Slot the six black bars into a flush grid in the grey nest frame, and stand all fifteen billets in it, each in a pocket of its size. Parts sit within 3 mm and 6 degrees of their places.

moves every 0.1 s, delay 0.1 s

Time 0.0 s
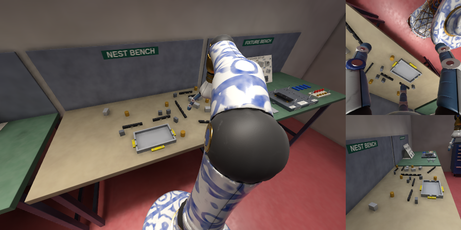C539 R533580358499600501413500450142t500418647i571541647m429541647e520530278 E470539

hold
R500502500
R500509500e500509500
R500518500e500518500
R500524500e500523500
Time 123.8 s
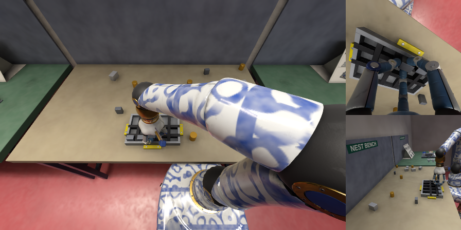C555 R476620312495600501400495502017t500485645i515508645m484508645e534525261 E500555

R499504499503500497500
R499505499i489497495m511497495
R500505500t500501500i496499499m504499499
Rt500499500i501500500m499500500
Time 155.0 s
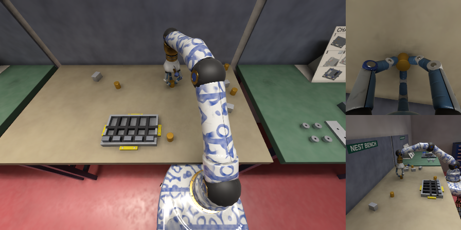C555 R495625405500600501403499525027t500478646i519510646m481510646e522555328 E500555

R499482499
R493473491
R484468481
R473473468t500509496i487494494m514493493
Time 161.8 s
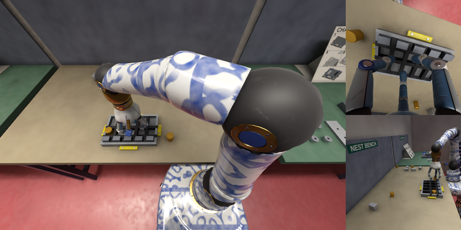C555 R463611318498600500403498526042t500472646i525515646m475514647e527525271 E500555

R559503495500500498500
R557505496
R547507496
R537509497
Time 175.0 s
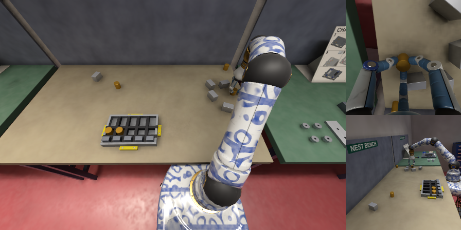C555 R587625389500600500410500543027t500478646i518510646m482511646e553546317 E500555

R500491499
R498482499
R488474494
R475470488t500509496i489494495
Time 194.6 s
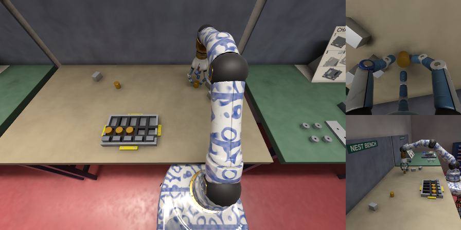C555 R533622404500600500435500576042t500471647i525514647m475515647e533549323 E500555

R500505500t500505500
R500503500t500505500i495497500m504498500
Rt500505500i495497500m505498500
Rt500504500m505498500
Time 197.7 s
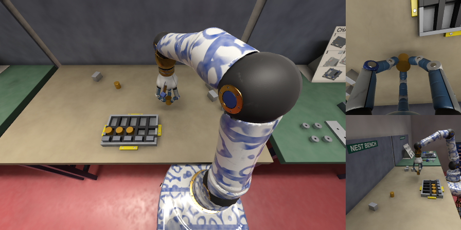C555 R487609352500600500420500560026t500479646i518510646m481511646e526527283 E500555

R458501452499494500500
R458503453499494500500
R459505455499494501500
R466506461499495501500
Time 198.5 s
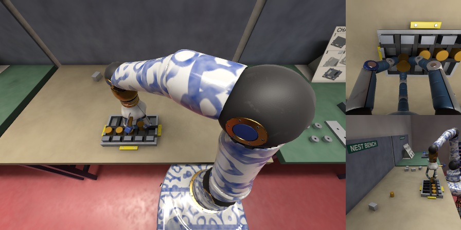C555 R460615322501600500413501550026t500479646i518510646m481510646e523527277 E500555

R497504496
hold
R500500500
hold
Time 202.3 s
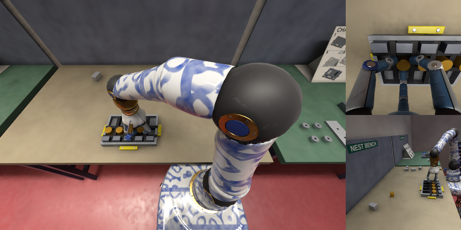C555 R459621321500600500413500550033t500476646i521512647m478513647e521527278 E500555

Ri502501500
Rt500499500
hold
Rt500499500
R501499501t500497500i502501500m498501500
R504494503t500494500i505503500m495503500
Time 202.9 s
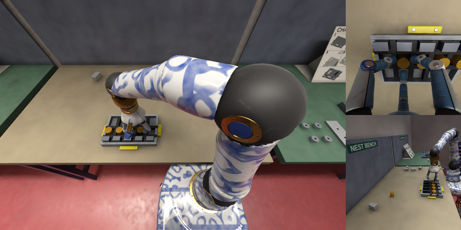C555 R459620321500600500413500550036t500474646i523513647m477513647e522527278 E500555

R510489507501499499500
R521487514500497499500
R532488521500496500500
R542489528500495500500
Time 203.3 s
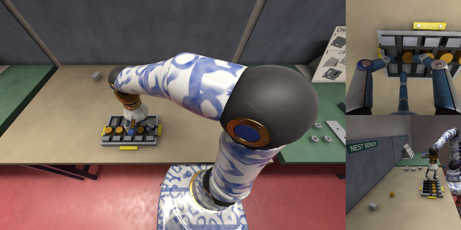C555 R466615325500600500412500547047t500468646i527516647m473516647e525526275 E500555

R547491530500494500500
R549493532500494499500
R550494533500494499500
R550496533500494499500
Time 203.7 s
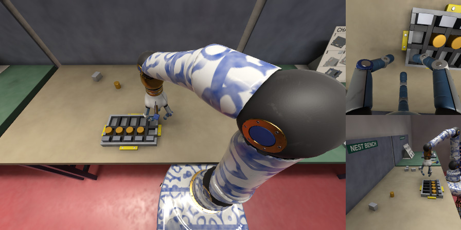C555 R486612338500600500408500540048t500468646i528516647m472516647e529525273 E500555

R550497533500494499500
R550498533500494499500
R550499534500494499500
R550500534500494499500
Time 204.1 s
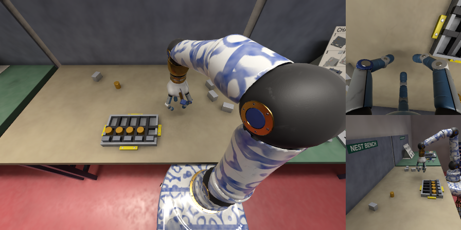C555 R507610352500600500405500531048t500468646i528516647m472516647e531526279 E500555

R550501533501494500500
R550502533501494500500
R550503533501494499500
R549505534500494499500
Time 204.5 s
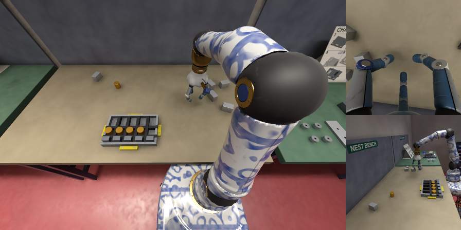C555 R528611366500600500403500522048t500468646i528516647m472516647e533529289 E500555

R547506533501494499500
R541507528501495500500
R531507521501496500500e505510522
R521508515
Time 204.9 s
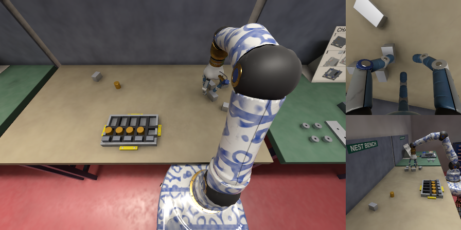C555 R547613379500600500401500514048t500468646i528516647m472516647e537533301 E500555

R514508511501499499500
R509506506
R504504502
hold
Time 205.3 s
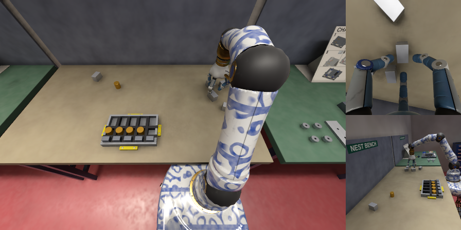C555 R552616383500600500401500513048t500468646i528516647m472516647e538535304 E500555

hold
hold
R500502500499498500500
R500505500499497500500
R500508500
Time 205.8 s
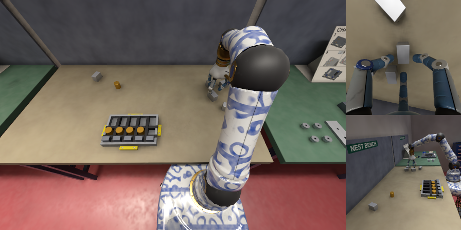C555 R553617383500600500401500511048t500468646i528516647m472516647e538535305 E500555

R500511499500498500500
R500512499
R500512500t500503500i497498500m503498500
R500509500t500508500i492496500m507495500
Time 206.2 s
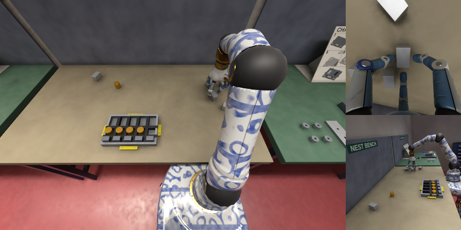C555 R553622382500600500400500509048t500468646i528516647m472516647e538536306 E500555

R500506500t500512500i489494500m511494500
Rt500502500i497498499m503498499
Rt500503498i494496497m505497497
R500501500t500507496i489492494m509495495
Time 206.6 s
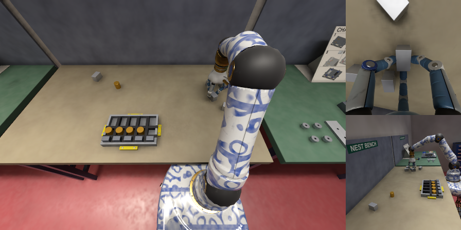C555 R553624382500600500400500509035t500474647i522514647m479512647e538536307 E500555

Rt500510496i488491494m510494495
Rt500511496i487491494m511494496
hold
Rt500507497i492493496m505497498
Rt500507498
R500498500
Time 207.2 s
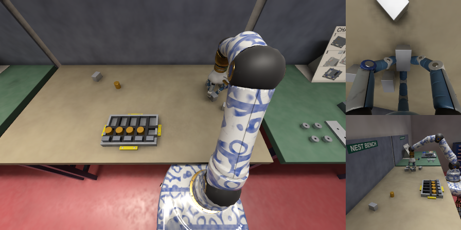C555 R553624382500600500400500509032t500475646i521513646m481511645e538536307 E500555

R500491500
R498483499
R489475496500501500500
R476470492500502499500t500508497i492491496m506497498
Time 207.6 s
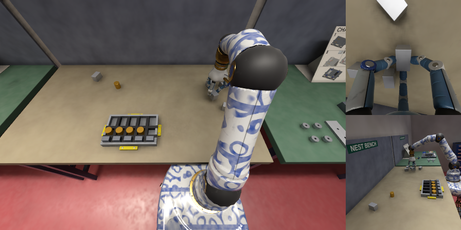C555 R551618382500600500400500510032t500475646i521513646m481511645e537535304 E500555

R460475487499503498500t500510496i491491495m507496497
R448484483499505498500t500511496i489490495m509495497
R442491481499506498500i488490494m509495496
R440492480499506498500
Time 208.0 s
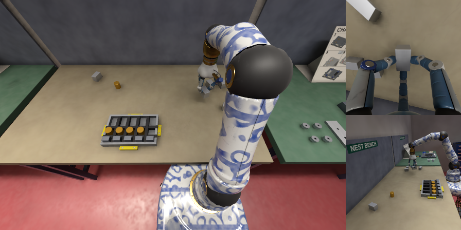C555 R531611375503600499401503516031t500475646i521512646m481511645e531531296 E500555

R440494481499505498500i488489494
R441496481499505498500
R441497481499506499500
R441497481499506499500
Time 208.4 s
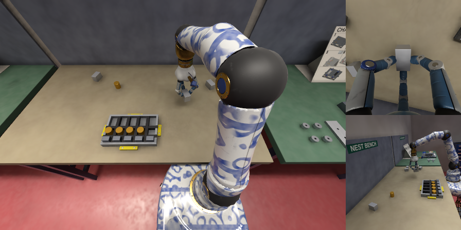C555 R506609367507600498403507524031t500475646i521512646m482510645e526530292 E500555

R440498481499506498500m507495497
R441498481499505498500
R440499480499505499500
R441500481499506499500
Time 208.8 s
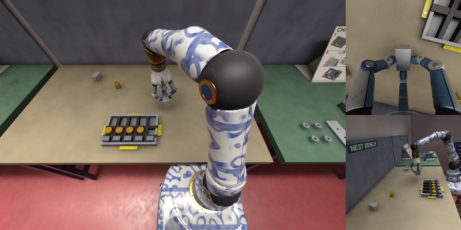C555 R480608358509599496406510532031t500475646i521512646m482510645e518532293 E500555

R441501481499506499500
R441501481499505499500t500512495i489488494
R441502481499505499500
R441503481499506498500
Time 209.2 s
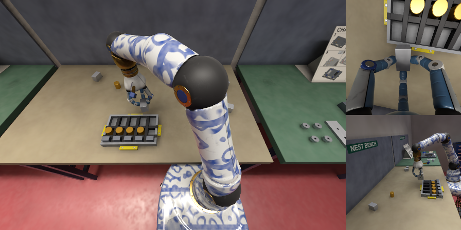C555 R455609350512599494409513539031t500475646i521512646m482510645e506537298 E500555

R441504481498506498500e460524508
R443506482498505499500
R451507484499505500500m506496497
R462507488500504500500
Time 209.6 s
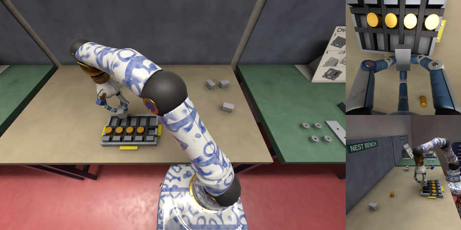C555 R432611342514599491413517546031t500475646i522512646m482510645e490548301 E500555

R472507491500502500500
R481507494
R489506497
R496504499
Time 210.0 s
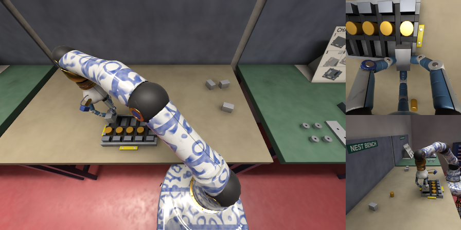C555 R423614339515598490414517548031t500475646i522512646m482510645e483555302 E500555

R499501500i488488493m505496498
hold
R500499500
hold
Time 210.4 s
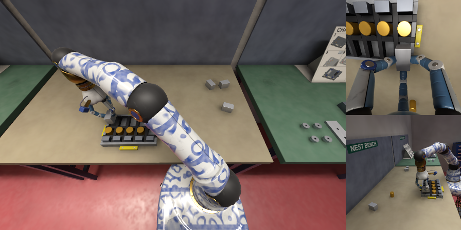C555 R422615339514599490414517548031t500475646i521512646m481510645e482555302 E500555

hold
R500502499499502499500
R501504498498503499500
R501504499499502499500
R500503500
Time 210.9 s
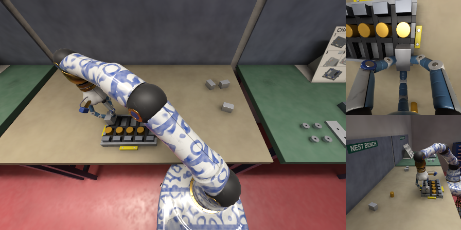C555 R422616339515598488415519550031t500475646i521512646m481510645e482556302 E500555

R498502501m504496498
R498500502
R499500502
hold
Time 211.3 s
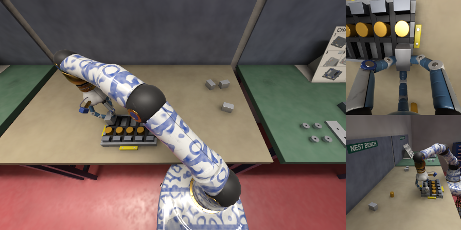C555 R422617339515598489415519550031t500475646i521512646m481510645e481557303 E500555

R501502499502500503500
R503504498504500507500
R505503496505500509500
R505502496505500509500
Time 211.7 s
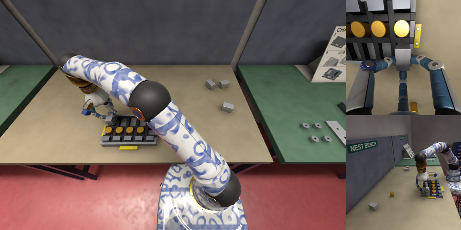C555 R422619339508599493414510551031t500475646i521511646m481510645e486550300 E500555

R504501497505500507500t501512495m503497499
R503500498503500504500
R501500499501500502500
hold
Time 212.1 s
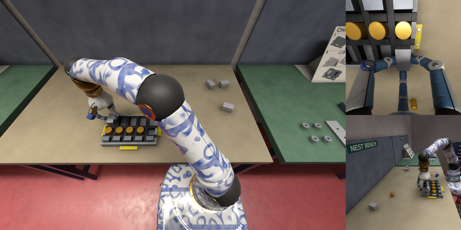C555 R423620338500600498414501551032t500475646i521512646m481510646e491545297 E500555

hold
R501502500
R501504500
R500505500
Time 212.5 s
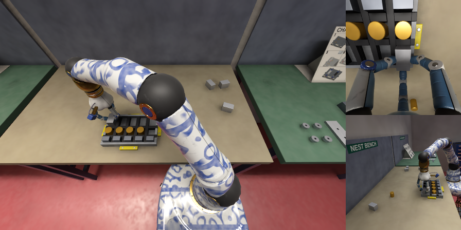C555 R423621338500600498414501551032t500475646i521512646m481510646e491545297 E500555

R500505500t500509496i491491495m503498499
R500504500t500503499i497497499m501499500
R500502500t500499500i501500500m499500500
Rt500499500i501500500m499501500
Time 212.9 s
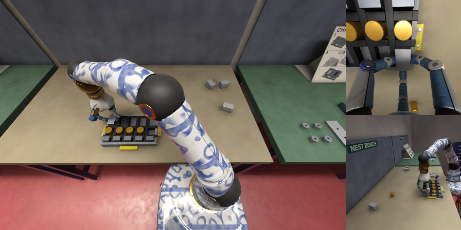C555 R423622338500600498414501551034t500473646i522513647m480511646e491545297 E500555

Rt500499500i501500500m499501500
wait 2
R500497500
R500493500t500498500i502501500m498501500
R500491500t500495500i505502500m494503500
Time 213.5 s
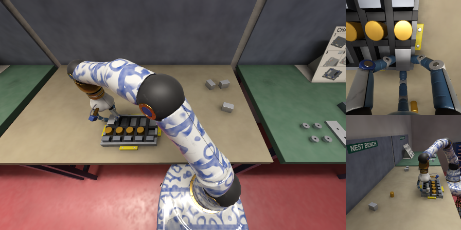C555 R423621338500600498414502551036t500472647i523513647m479511646e491545297 E500555

R501492500t500495500i505503500m494504501
R501495500t500498500i503502500m495503500
hold
Rm499501500
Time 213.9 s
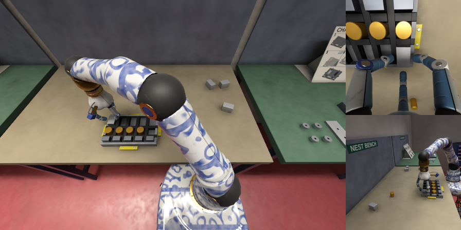C555 R423619338500600498414501551047t500468647i527516647m473515646e492544297 E500555

hold
R501499501m499501500
R505495503500501500500t500499500i501501500m499501500
R512490506500503500500
R526488513500509500500
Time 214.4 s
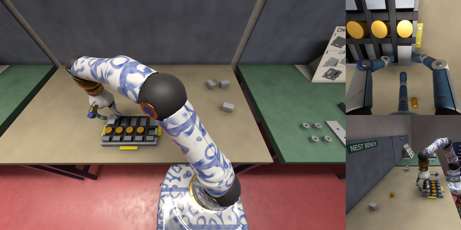C555 R426617339500600498415501553048t500468647i528516647m472516646e493543297 E500555

R540488520501514500500
R549490525501518500500
R554492528500520499500
R555494529500521499500
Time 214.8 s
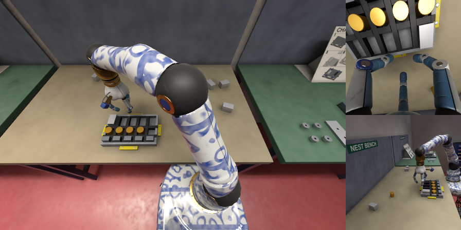C555 R442613348499600499428500569049t500467647i528516647m472516646e501538296 E500555

R556495529500521500500
R556495528500521500500
R557496529500521499500
R555497528500521499500
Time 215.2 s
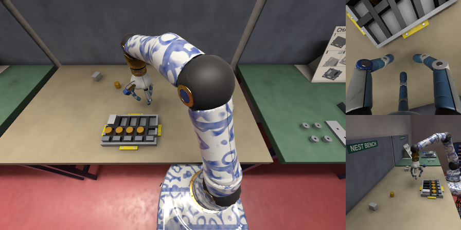C555 R469611362499600499456500590049t500467647i528516647m472516646e513534295 E500555

R556499528500521499500
R556499529501521499500
R556499529501521499500
R556499529500521499500
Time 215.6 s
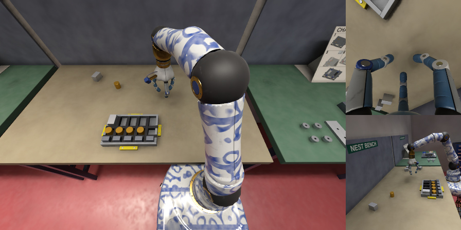C555 R492611374499600500485500599049t500467647i528516647m472516646e519534298 E500555

R556501529500521499500
R556501530501521499500
R556502529501521499500
R556502529501521499500
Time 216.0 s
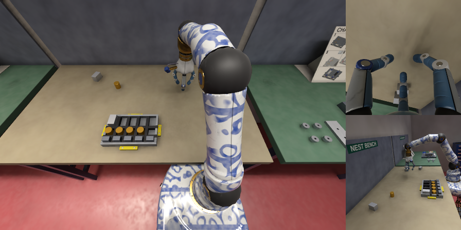C555 R516611387499600499517501599049t500467647i528516647m472516646e523537307 E500555

R556503529501521499500
R556504529501521500500
R555506528501520499500e513521529
R546507523501517499500
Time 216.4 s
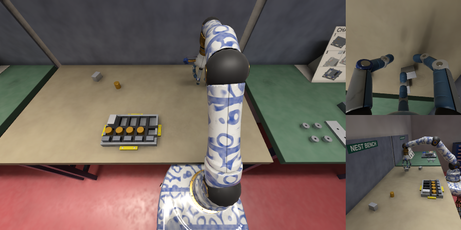C555 R540613399500600500545500589049t500467647i528516647m472516646e529545319 E500555

R535507518501513499500
R527507514501508500500
R519508511500504500500
R511506506500502500500
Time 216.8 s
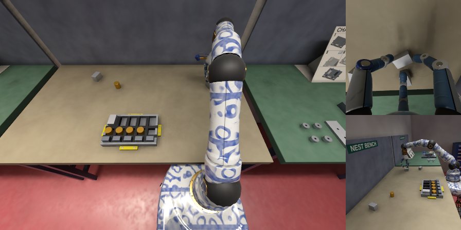C555 R552616405500600500557500582049t500467647i528516647m472516646e534552326 E500555

R504504502
R501502500
hold
hold
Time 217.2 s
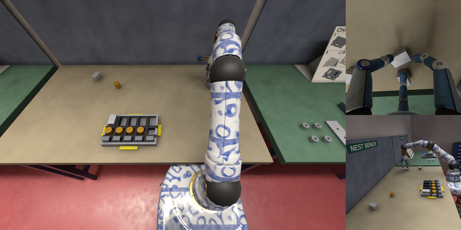C555 R553617406500600500558500582049t500467647i528516647m472516646e535553327 E500555

hold
R499501500
R499504500
R499508500
R499510501
R499511500
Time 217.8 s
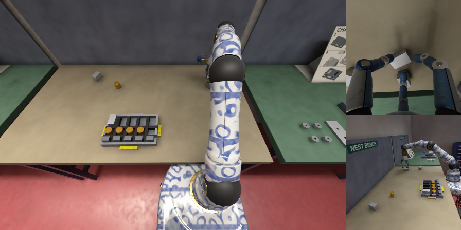C555 R553619406500600500558500582049t500467647i528516647m472516646e534553327 E500555

R499511500t500503500i497498500m502499500
R500508500t500508500i493496500m507496500
R500506500t500512500i489494500m510494500
Rt500508500i493496500m507496500
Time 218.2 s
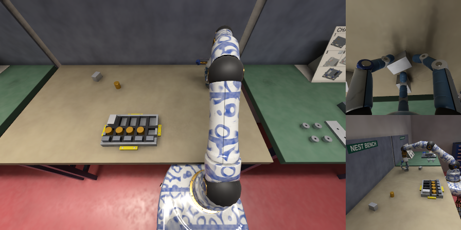C555 R553624406500600500558500582040t500472647i525514647m475514647e534553327 E500555

R500501500t500503499i496497498m504497498
Rt500506497i493496496m509494495
Rt500509495i489494494m513491493
Rt500506497i494497497m508494496
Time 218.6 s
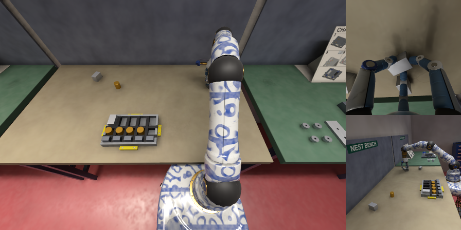C555 R553624406500600500558500582032t500475647i519511646m478513646e534553328 E500555

Ri495498498
Ri496498498
hold
R500498500
R500491500
R499483499m507493497
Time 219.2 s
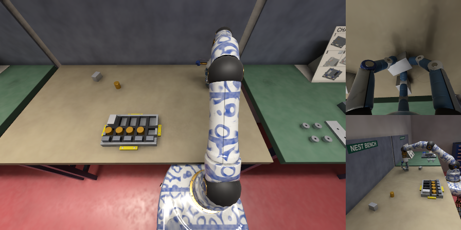C555 R553623406500600500558500582032t500475646i519511645m479513646e534553327 E500555

R491475494500501500500
R479471488500502500500
R464475479499504500500t500508497i494497497m509492495
R454484473498505501500t500509497i493496497m510491495
